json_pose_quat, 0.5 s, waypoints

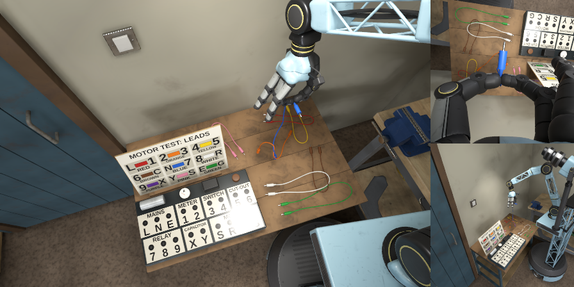R 545 221 449, -28 3 -96, -18 98 8, 0, tips 0 -14 158, 30 94 176, 0 6 161, -30 105 172. Camera 108 483 1172, 42 0 -91, -14 -99 -6
{"arm": {"position": [0.545, 0.221, 0.449], "rotation": [0.139, 0.096, -0.985, -0.026], "gripper": 0.000, "thumb": [0.000, -0.014, 0.158], "index": [0.030, 0.094, 0.176], "middle": [0.000, 0.006, 0.161], "ring": [-0.030, 0.105, 0.172]}}

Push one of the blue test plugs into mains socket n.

{"arm": {"position": [0.545, 0.221, 0.530], "rotation": [0.141, 0.096, -0.985, -0.026], "thumb": [0.000, -0.008, 0.155], "index": [0.030, 0.096, 0.176], "middle": [0.000, -0.005, 0.154], "ring": [-0.030, 0.108, 0.170]}}
